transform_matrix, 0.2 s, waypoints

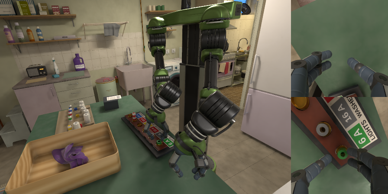R 515 230 77, -3 1 -100, -77 64 3, 30, tips 0 -24 145, 12 23 147, -12 23 146. L 598 471 113, 0 0 -100, 77 -63 0, 30, tips 0 24 145, 12 -23 147, -12 -23 147. Base. Camera 902 685 529, -55 -74 -38, -78 62 -7
right matrix: -0.643 -0.765 -0.032 0.515 -0.766 0.643 0.005 0.230 0.017 0.028 -0.999 0.077; gripper: 0.030; thumb: 0.000 -0.024 0.145; index: 0.012 0.023 0.147; middle: -0.012 0.023 0.146
left matrix: 0.634 0.773 0.000 0.598 0.773 -0.634 -0.001 0.471 -0.001 0.001 -1.000 0.113; gripper: 0.030; thumb: 0.000 0.024 0.145; index: 0.012 -0.023 0.147; middle: -0.012 -0.023 0.147
base: 0.000 0.000 0.000

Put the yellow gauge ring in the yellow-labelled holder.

right matrix: -0.754 -0.656 -0.030 0.557 -0.657 0.754 0.007 0.096 0.018 0.025 -1.000 0.114; gripper: 0.031; thumb: 0.000 -0.025 0.145; middle: -0.012 0.024 0.146
left matrix: 0.635 0.773 -0.002 0.599 0.773 -0.635 0.005 0.471 0.002 -0.005 -1.000 0.113; thumb: 0.000 0.024 0.146
